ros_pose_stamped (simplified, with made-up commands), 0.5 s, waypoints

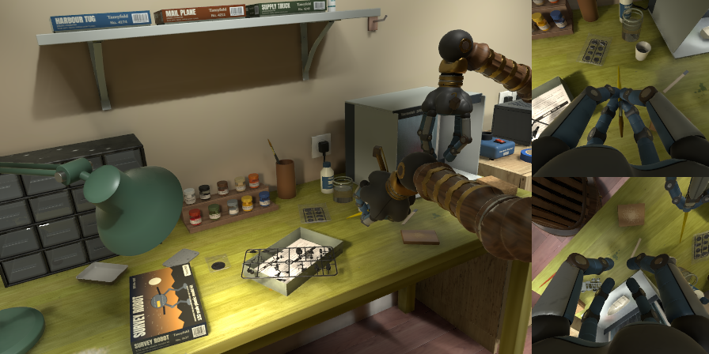R 467 -229 202, 5 15 -99, 84 -54 -4, 40, tips 0 -30 179, 30 0 179, 0 30 179, -30 0 179. L 619 -50 89, 49 -59 -64, -25 -80 54, 2, tips 0 10 178, 11 0 178, 0 -12 178, -11 -1 178. Camera 385 934 574, 45 -82 -35, -89 -45 -8
right_pose: {position: {x: 0.4674, y: -0.2290, z: 0.2016}, orientation: {x: -0.876, y: -0.476, z: -0.057, w: 0.052}}
right_gripper: {position: 0.0398}
right_thumb: {thumb_x: 0.0000, thumb_y: -0.0297, thumb_z: 0.1789}
right_index: {index_x: 0.0296, index_y: -0.0002, index_z: 0.1788}
right_middle: {middle_x: 0.0000, middle_y: 0.0298, middle_z: 0.1788}
right_ring: {ring_x: -0.0296, ring_y: -0.0001, ring_z: 0.1786}
left_pose: {position: {x: 0.6192, y: -0.0501, z: 0.0892}, orientation: {x: 0.905, y: -0.040, z: 0.286, w: 0.312}}
left_gripper: {position: 0.0019}
left_thumb: {thumb_x: 0.0000, thumb_y: 0.0100, thumb_z: 0.1782}
left_index: {index_x: 0.0110, index_y: -0.0004, index_z: 0.1781}
left_middle: {middle_x: -0.0004, middle_y: -0.0115, middle_z: 0.1785}
left_ring: {ring_x: -0.0106, ring_y: -0.0006, ring_z: 0.1784}

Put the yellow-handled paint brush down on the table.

right_pose: {position: {x: 0.4675, y: -0.2290, z: 0.2016}, orientation: {x: -0.876, y: -0.476, z: -0.057, w: 0.052}}
right_gripper: {position: 0.0402}
right_thumb: {thumb_x: 0.0000, thumb_y: -0.0298, thumb_z: 0.1789}
right_index: {index_x: 0.0297, index_y: -0.0002, index_z: 0.1788}
right_middle: {middle_x: 0.0000, middle_y: 0.0301, middle_z: 0.1791}
right_ring: {ring_x: -0.0294, ring_y: -0.0004, ring_z: 0.1790}
left_pose: {position: {x: 0.6148, y: -0.0316, z: 0.0490}, orientation: {x: 0.905, y: -0.039, z: 0.286, w: 0.312}}
left_gripper: {position: 0.0000}
left_thumb: {thumb_x: 0.0000, thumb_y: 0.0027, thumb_z: 0.1737}
left_index: {index_x: 0.0015, index_y: 0.0007, index_z: 0.1728}
left_middle: {middle_x: -0.0003, middle_y: -0.0001, middle_z: 0.1719}
left_ring: {ring_x: -0.0007, ring_y: -0.0019, ring_z: 0.1732}
